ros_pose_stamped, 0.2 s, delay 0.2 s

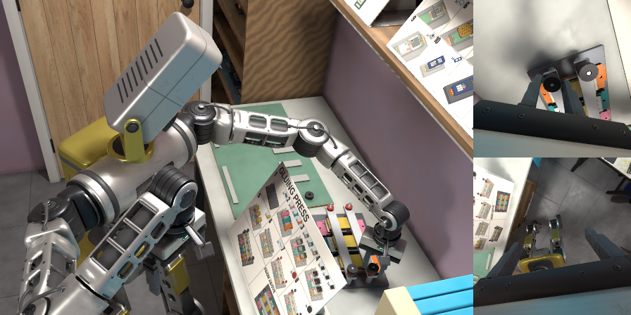R 307 -150 419, 0 0 -100, 0 -100 0, 110. L 556 371 80, 0 0 -100, -99 -15 0, 36. Base. Camera 710 -574 1211, -42 62 -66, 80 60 5
right_pose: {position: {x: 0.3071, y: -0.1496, z: 0.4187}, orientation: {x: -1.000, y: 0.000, z: 0.000, w: 0.000}}
right_gripper: {position: 0.1100}
left_pose: {position: {x: 0.5563, y: 0.3715, z: 0.0803}, orientation: {x: 0.759, y: -0.651, z: 0.000, w: 0.001}}
left_gripper: {position: 0.0357}
base: {forward: 0.0000, left: 0.0000, turn_left: 0.000}

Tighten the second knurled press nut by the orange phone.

right_pose: {position: {x: 0.3070, y: -0.1496, z: 0.4188}, orientation: {x: -1.000, y: 0.000, z: 0.000, w: 0.000}}
left_pose: {position: {x: 0.5563, y: 0.3714, z: 0.0803}, orientation: {x: 0.955, y: -0.297, z: 0.000, w: 0.000}}
